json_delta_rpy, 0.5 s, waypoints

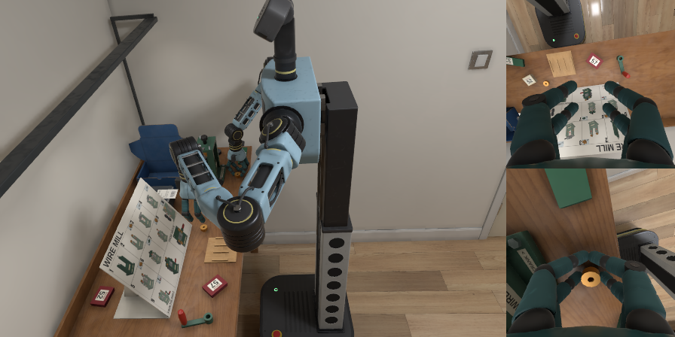R 283 -384 821, 0 0 -100, -96 28 0, 0, tips 19 -9 127, 19 5 125, -19 20 131, -19 -20 131. L 330 236 1140, -1 0 -100, 16 99 0, 37, tips 19 27 131, 19 -26 131, -19 -26 131, -19 26 131. Base. Camera 77 1053 1897, 8 -80 -59, -100 -3 -8

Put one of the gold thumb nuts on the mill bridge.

{"right": {"position": {"x": 0.2, "y": -0.6, "z": 15.3}, "grip": 0.17, "thumb": {"thumb_x": 0.0, "thumb_y": -8.1, "thumb_z": 4.0}, "index": {"index_x": 0.0, "index_y": 13.3, "index_z": 6.1}, "middle": {"middle_x": 0.0, "middle_y": -3.8, "middle_z": 0.1}, "ring": {"ring_x": 0.0, "ring_y": 3.8, "ring_z": 0.1}}, "left": {"position": {"x": -0.1, "y": 0.2, "z": 0.0}, "index": {"index_x": 0.0, "index_y": 0.4, "index_z": -0.3}, "middle": {"middle_x": 0.0, "middle_y": -0.3, "middle_z": 0.1}, "ring": {"ring_x": 0.0, "ring_y": -0.7, "ring_z": 0.5}}, "base": {"forward": 0.1, "left": -0.1, "turn_left": 0.0}}
